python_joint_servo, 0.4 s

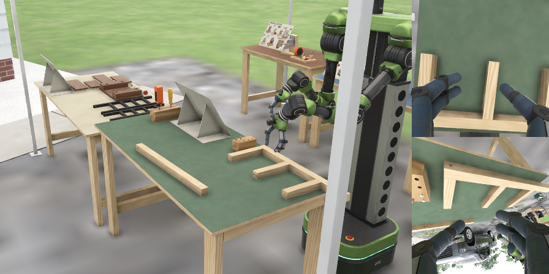R joints -12 -1 136 -23 -88 -93, 540 -124 1015, 59 42 -69, -44 88 16, 48, tips 0 -33 146, 12 32 147, -12 32 146. L joints -2 45 67 41 -92 96, 768 120 979, 27 -3 -96, 2 -100 4, 60, tips 0 39 145, 12 -38 146, -12 -38 146. Torso joints 600. Base. Camera 2020 1618 1815, -47 -79 -38, -86 51 0
right.servo_j([-0.217, -0.019, 2.372, -0.409, -1.539, -1.617])
right.gripper.move(0.048)
right.move_thumb(0.000, -0.033, 0.146)
right.move_index(0.012, 0.032, 0.147)
right.move_middle(-0.012, 0.032, 0.146)
left.servo_j([-0.037, 0.783, 1.164, 0.721, -1.606, 1.684])
left.gripper.move(0.060)
left.move_thumb(0.000, 0.039, 0.145)
left.move_index(0.012, -0.038, 0.146)
left.move_middle(-0.012, -0.038, 0.146)
torso.move(0.600)
base.move(0.000, 0.000, 0.000)

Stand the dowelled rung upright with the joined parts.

right.move_thumb(0.000, -0.034, 0.146)
right.move_index(0.012, 0.032, 0.146)
left.servo_j([-0.126, 0.652, 1.184, 0.674, -1.502, 1.672])
left.move_thumb(0.000, 0.040, 0.145)
